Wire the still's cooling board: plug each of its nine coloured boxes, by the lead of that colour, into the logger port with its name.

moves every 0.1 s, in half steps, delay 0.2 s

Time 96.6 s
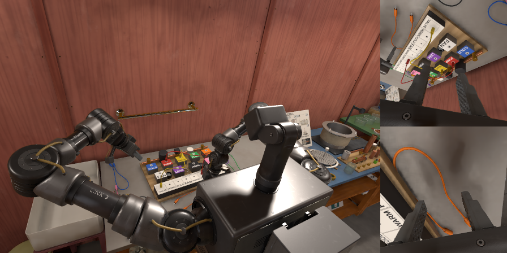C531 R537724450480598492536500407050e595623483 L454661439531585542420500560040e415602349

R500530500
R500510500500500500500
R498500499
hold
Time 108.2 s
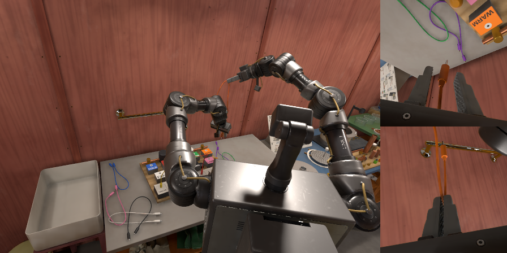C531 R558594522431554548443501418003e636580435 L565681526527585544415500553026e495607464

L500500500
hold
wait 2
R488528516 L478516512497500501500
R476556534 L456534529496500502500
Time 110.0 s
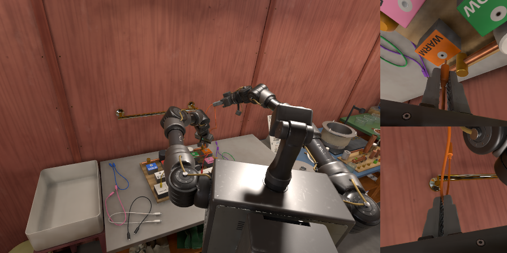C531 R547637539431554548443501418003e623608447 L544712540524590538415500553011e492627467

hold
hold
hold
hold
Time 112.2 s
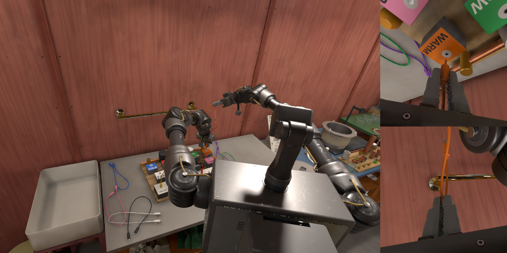C531 R546637538431554548443501418003e623608447 L545713540524589538415500553011e494628468

L500524500
L500524500
L500528500
L500530500
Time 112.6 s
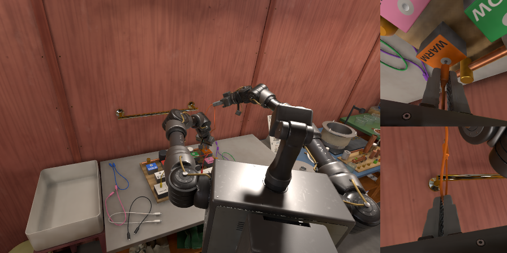C531 R546636538431554548443501418003e623608447 L545716540524589538415500553011e494631468

L500532500
L500536500
L500538500
L500540500
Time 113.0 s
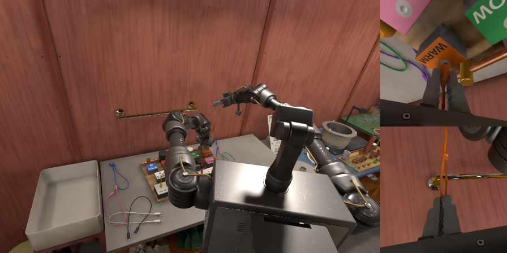C531 R546636538431554548443501418003e623608447 L545718540524589539415500553011e494632468

L500542500
L500544500
hold
hold
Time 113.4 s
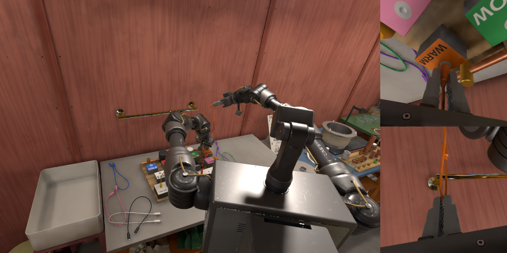C531 R546636537431554548443501418003e623608447 L545718540524589540415500553011e494633468

L500524500497500501529
L500514500
L500510500
hold
hold
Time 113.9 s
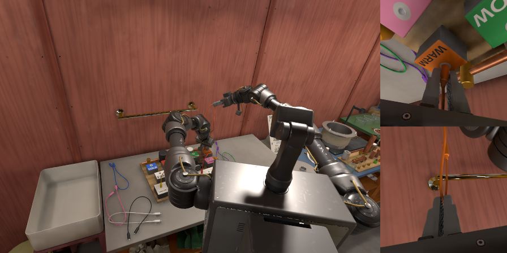C531 R547636538431554548443501418003e623608447 L545720540524589539415500553018e494633468

hold
hold
hold
hold
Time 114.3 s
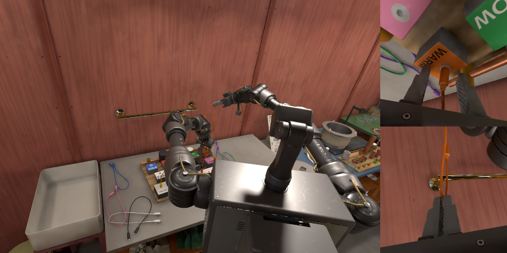C531 R547636538431554548443501418003e623608447 L546720540524589538415500553040e494633468

hold
hold
L493464489496500502506
L484430476493502503500
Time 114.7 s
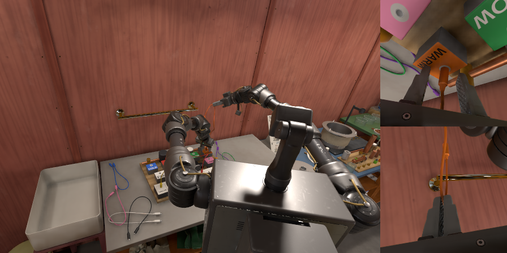C531 R546637539431554548443501418003e623608447 L545720540524589538415500553040e494633468

L473400460495504504500e455420486
L464400444495508504500e439414476
L460398437499514502500
L458402436500518500500
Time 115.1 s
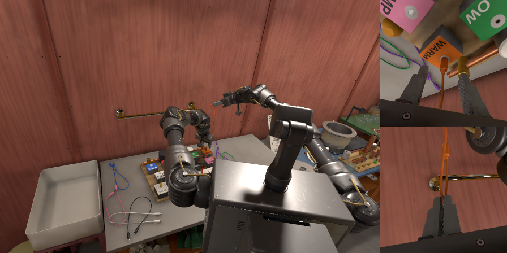C531 R547637539431554548443501418003e623608447 L543709536523591536416500554046e489625467

L462408443502528501500
R500502496500498500500 L468414454502536501500
R503512476499492497500 L475424465503542499500
R508524450496482495500 L479432473503544499500
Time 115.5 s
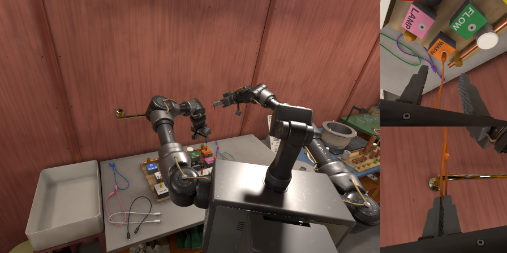C531 R546636538431554548443501418003e623608447 L535690525526591533422499563046e474611460

R508534427495474492500e569490503 L483438478503544499500e473464471
R510540417494468491500e567490499 L485440479503544499500
R508540415495468492500 L485440479503542499500
R509536423495472492500 L483442478503540499500
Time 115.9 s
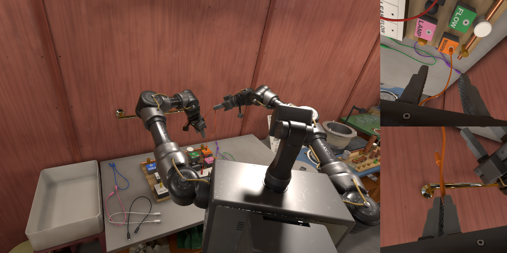C531 R547640530428557540452501412003e631607448 L531677519535590527444497583046e466603453

R505528439497478493500 L485450483503534499500
R503520457496484495500 L487462487503528499500
R502510478 L494480491
R501504491498496499500 L498492496500506500500
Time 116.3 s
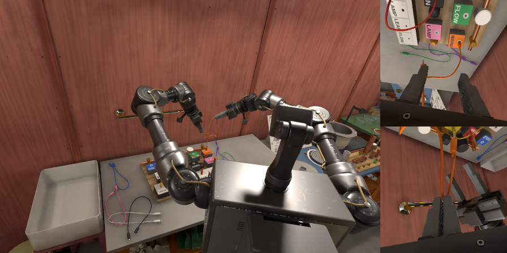C531 R549647516425561525469501405003e642606447 L528665515541589519467496594046e463597449

hold
hold
hold
L500500500
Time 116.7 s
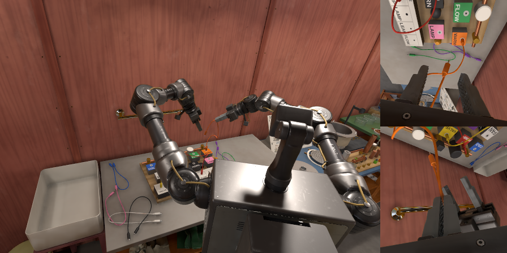C531 R549649513425562521473500404003e642606447 L527663514543589516474495597046e463596448

hold
hold
L500502500
hold
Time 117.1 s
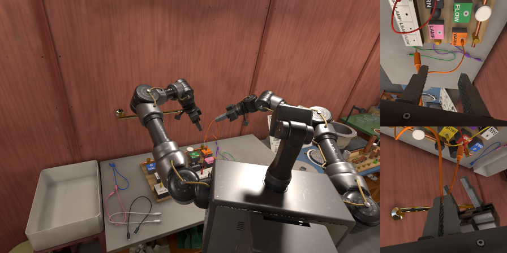C531 R549649513425562521473500404003e642606447 L527663514543589516474495596046e463596448

hold
hold
hold
hold
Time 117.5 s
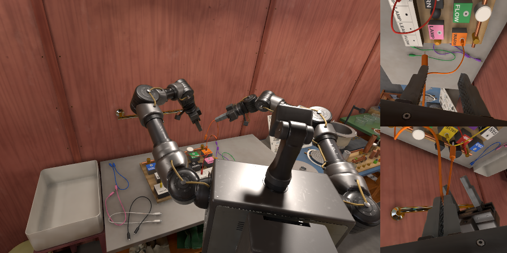C531 R549649513425562521473500404003e642606447 L527663514543589516474495596046e463596448

hold
hold
hold
hold
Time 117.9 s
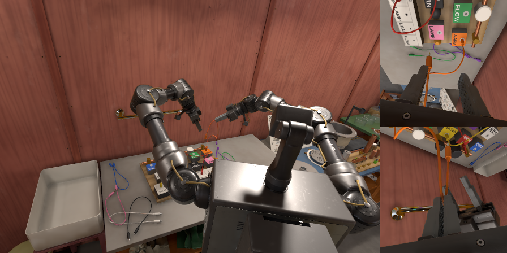C531 R549649513425562521473500404003e642606447 L527663514543589516474495596046e463596448

hold
hold
hold
hold
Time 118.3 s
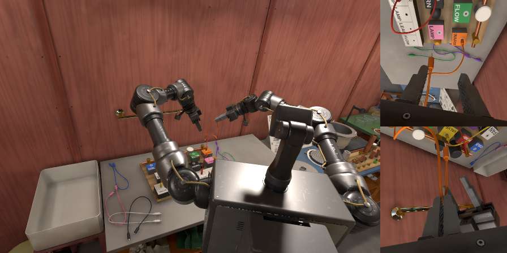C531 R549649513425562521473500404003e642606447 L527663514543589516474495596046e463596448

hold
hold
hold
L517516492492500497500
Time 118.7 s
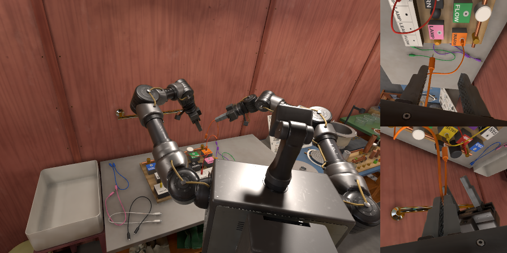C531 R549649513425562521473500404003e642606447 L527663514543589516474495596046e463596448

L533534485485500498500
L546550484483500497500
L549554490485500498500
L543548496
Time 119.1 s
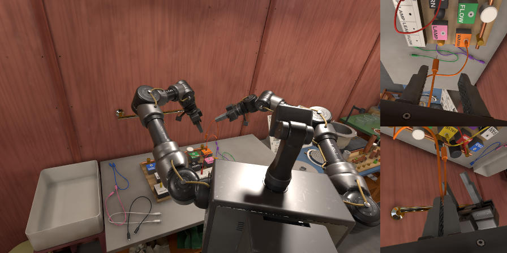C531 R548649513425562521473500404003e642606447 L530667512544589510474501597046e466599452

L532536501
L518520502
hold
hold
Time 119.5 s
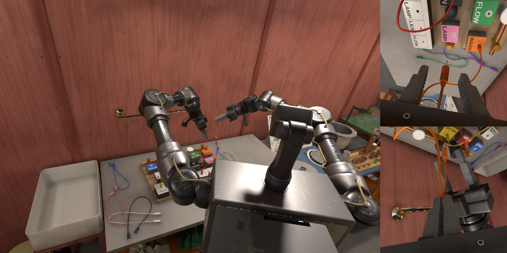C531 R549649513425562521473500404003e642606447 L538676512544589506474507596046e471604456

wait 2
L500498500500500500460
L500500500500500500460
L500500500500500500460
L501500498500500500460
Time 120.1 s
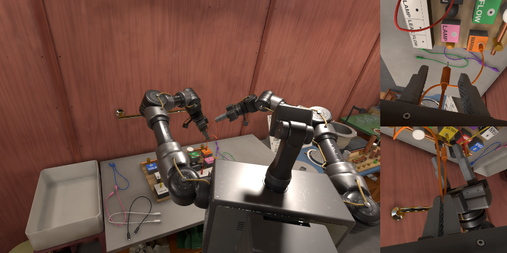C531 R549649513425562521473500404003e642606447 L538676512545589506474507596046e470604456

hold
hold
hold
hold
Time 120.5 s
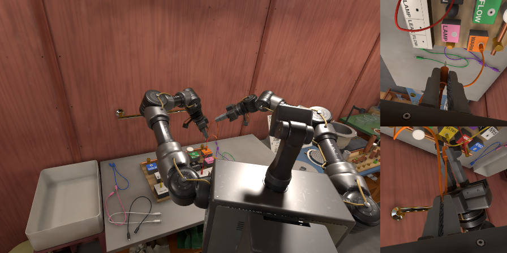C531 R549649513425562521473500404003e642606447 L539676512545589506474507596011e470604456

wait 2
R500500500500500500540
R500500500500500500540
R500500500500500500540
R501500498500500500540
R501500498500500500540
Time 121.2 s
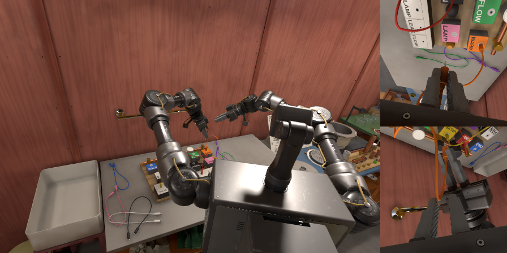C531 R549649513425562521473500404024e642606447 L538676512545589506474507596011e470604456

R500498500500500500540
R500498500500500500530
hold
hold
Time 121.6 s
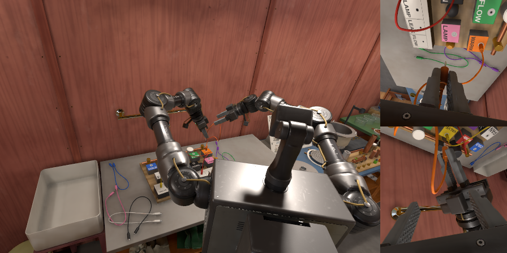C531 R549649513425562521473500404082e642606447 L539676512545589506474507596011e470604456

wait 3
R508482498
R523450493
R542432493498504499500 L493500484501500498500e481492488
R556442493494512494500 L482500453504500498500
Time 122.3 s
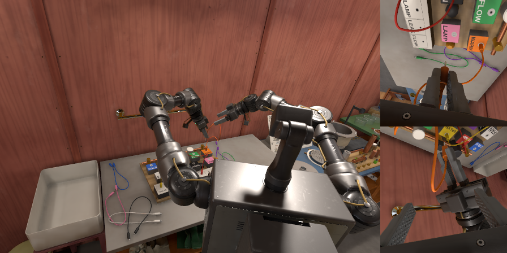C531 R550647513425562521473500404090e643606447 L538677512545589506474507596011e470604456

R558478501492522490500 L470502424505500496500
R551522509488530485500 L461504404506502494500
R546556517487536483500 L458504398507502493500
R545568519486536481500e498498499 L458506398507502493500
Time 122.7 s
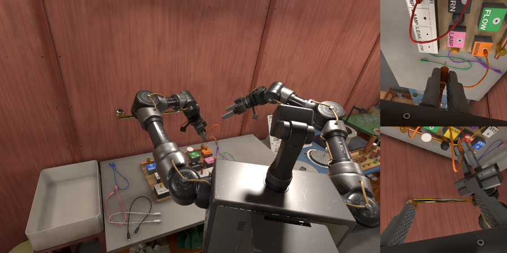C531 R560638512430566526463498407090e648598444 L535677502546588508474504596011e462603451

R548570518487536483500 L460522402506500494500
R549568517487536483500 L467544410505502496500e432534447
R549568517487538483500 L476572433502502497500e454544468
R548566518486536481500 L486592465e476550492
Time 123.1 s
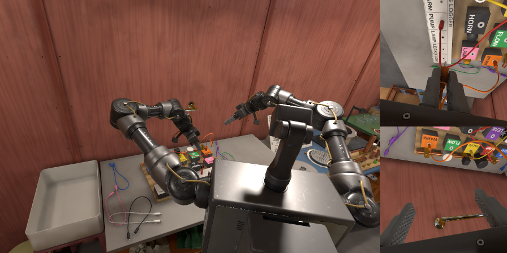C531 R569651516446576535442495419090e649598444 L527680483550586513474500597011e444608439

R549570519485536483500 L493608489e495554511
R549570517485536483500 L499612497500500500500
R548578514487536483500 L500600500
R543592511489534484500 L501578498
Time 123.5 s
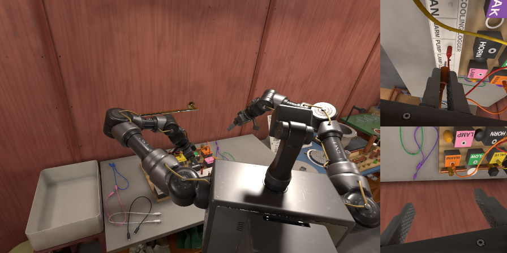C531 R578665519464585538423496436090e645601445 L524698476551585512475501597011e438617436

R535608508490526489500 L498550499
R524614508493518493500e484560518 L500524500
R517608503496512495500
R509586501497506498500
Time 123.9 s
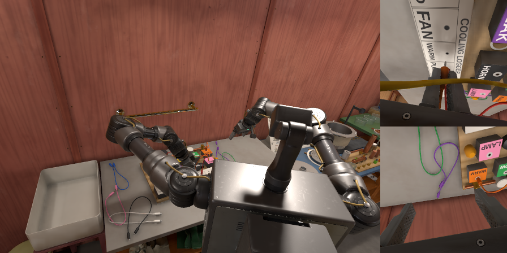C531 R586683521480591537411499454090e639609448 L524712476551585513475500597011e439626439

R504556498498504499500
R502526501
hold
hold
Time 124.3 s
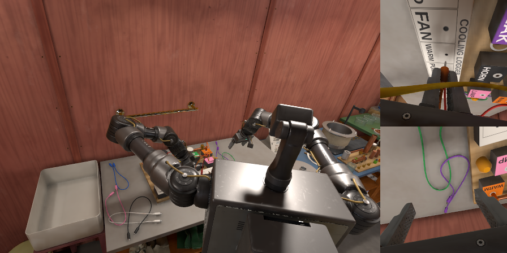C531 R588699522483592536409500458090e638619451 L524712476551585513475500597011e439627439

hold
L500504500
L498514499
L498524499
L501528498
L501526498
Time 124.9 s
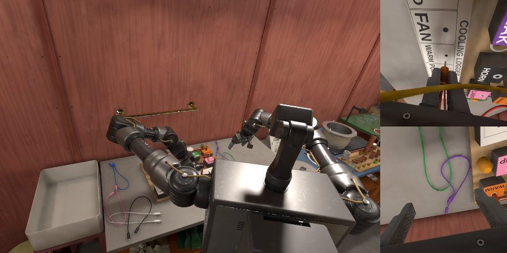C531 R588699522483592536409500458090e638620451 L524713476551585513475500597011e439627440

L501522498
L500524500
L500522500
L500524500
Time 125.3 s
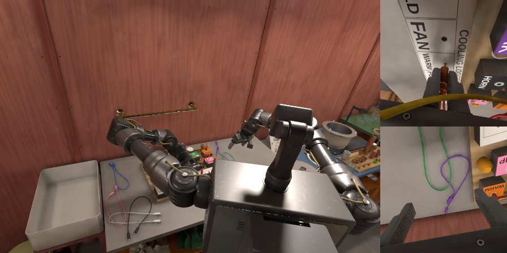C531 R588698522483592536409500458090e638620451 L524717476551585513475500597011e439630440

L500528500
L500530500
L500530500
L500528500
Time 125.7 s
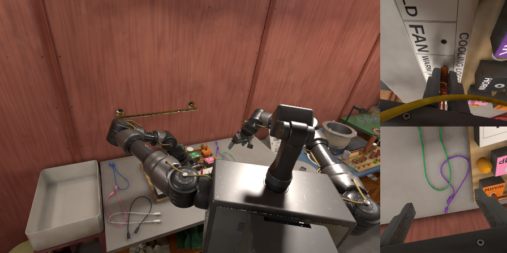C531 R588698522483592537409500458090e638620451 L524718476552584514475499597011e439631440

L500528500
hold
L500528500
R500504504
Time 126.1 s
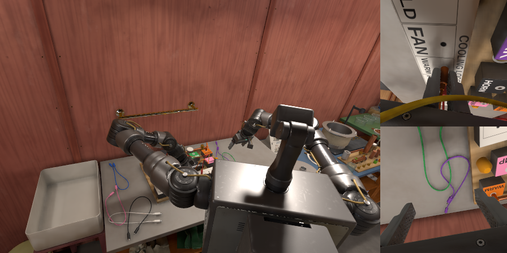C531 R588698521483592537409500458090e638620451 L524719476552584514475499597011e439631440

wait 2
L500516500498500503529
L500504500
L500502500
hold
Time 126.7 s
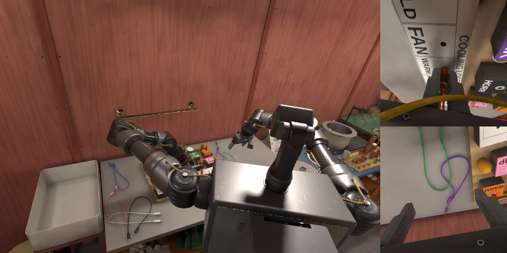C531 R588699522483592536409500458090e638620451 L524719476551585514475499597012e439631440

hold
hold
hold
hold
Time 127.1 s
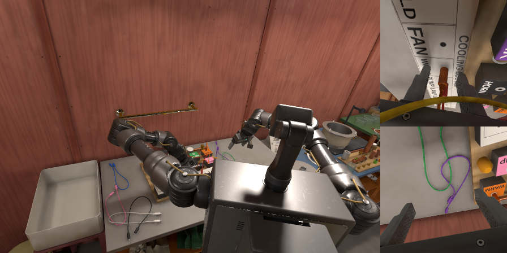C531 R588699522483592536409500458090e638620451 L524719476551585513475500597040e440631441

hold
hold
hold
R503520499 L489466495500500504500
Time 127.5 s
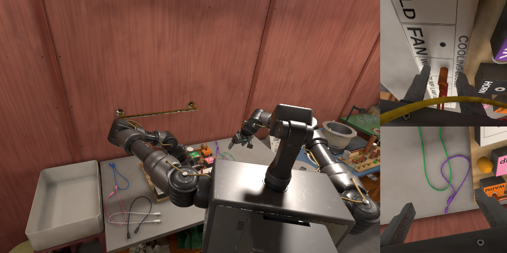C531 R588699522483592536409500458090e638620451 L524719476551585513475500597040e440631440

R502542501498502499500 L475432494497500508500
R504552500 L471402494496500514500
R502540501498502499500 L475392491495500518500e501422487
R503524499 L479384492493500522500e516408493
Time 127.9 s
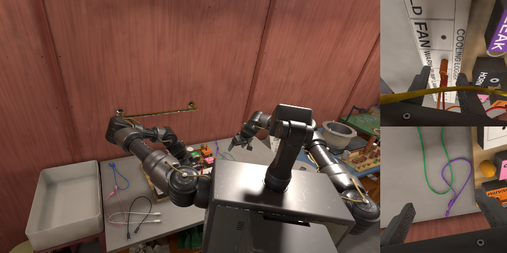C531 R588704522484592536409500458090e637622451 L521711475548587512475500597040e438627439

L484382495493500522500e522408495
L486384496493500522500e531410496
L486388496495500523500e534412495
L488406497494500520500e534424495
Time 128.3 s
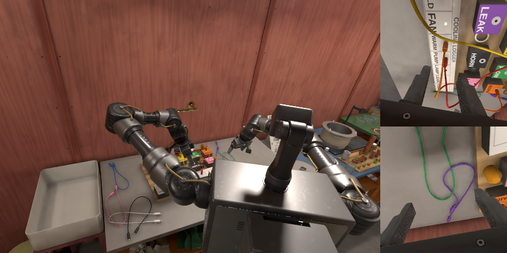C531 R588708522484592535409500459090e636626451 L517686474535593509475500597040e441608436

L490426496495500516500
L495460497
L498484499
L500498500
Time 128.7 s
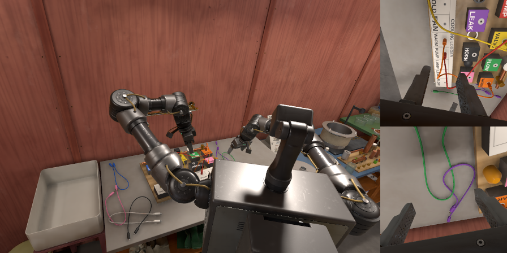C531 R588708522484592535409500459090e636626451 L515672473525597507475500597040e445597435

hold
hold
R504466500 L513486517504496490500
R509430501500502500500e507448493 L523472538507494478500
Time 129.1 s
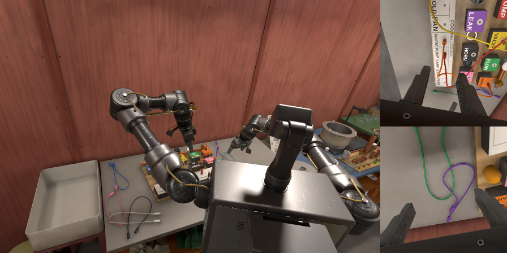C531 R588708522484592535409500459090e636626451 L515671473525597506475500597040e446596435

R511398502 L532460554509490470500
R512394500500502500500 L531456555510490469500
R522390502500502500500 L528460549509490470500
R540398504500504500500 L523470538508494476500
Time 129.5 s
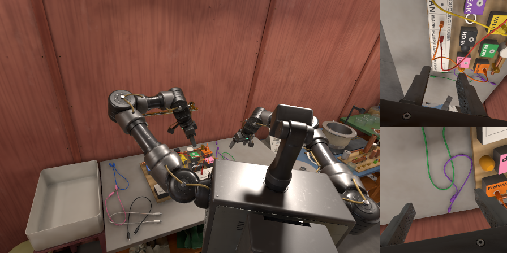C531 R590694522485592536408500460090e637618450 L519666481537592512471500596040e444598434

R567422509500506500500 L515484521504496486500
R592452511500508500500e555466485
R612478514500510500500 L503498502
R615498513499510502500
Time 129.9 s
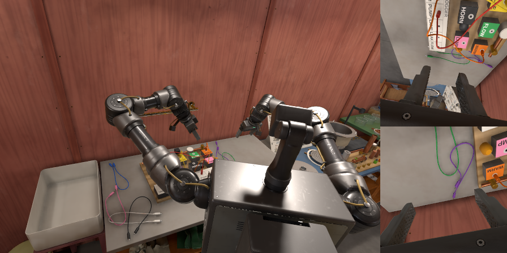C531 R599677523486592536407500463090e642607447 L523661487549586517467500594040e442601434

R607522513500510500500
R597548511500510500500
R567578507500508500500
R542598505e531554508
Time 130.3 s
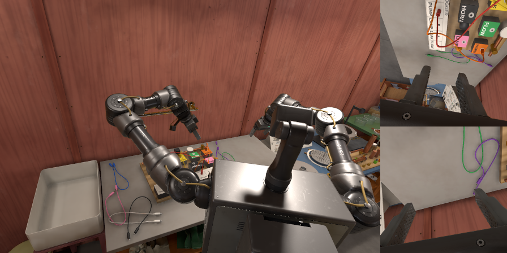C531 R622679526488592537405500470090e658608445 L523661487549585517467500594040e442601434

R521612501
R512608503
R507590500
R507566500500502500500
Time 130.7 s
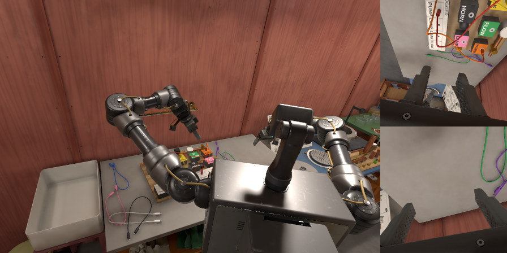C531 R628696527489592537404500471090e662616446 L523661487549585517467500594040e442601434

R504536500
hold
hold
hold
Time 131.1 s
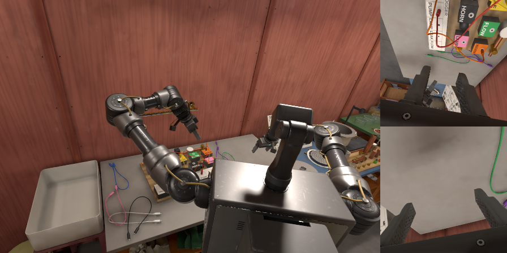C531 R629708527489592537404499472090e662625448 L523661487549585517467500594040e442601434

B500500504
B500500517
B500500535
R493498500 L494500498 B500500552
L490500496 B500500563
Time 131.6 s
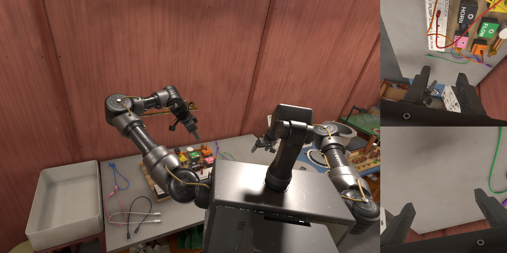C531 R627708528488592537404499471090e661625449 L521661487549586518465500594040e440601432

R491498499 B500500567
B500500565
L503498499 B500500556
B500500544
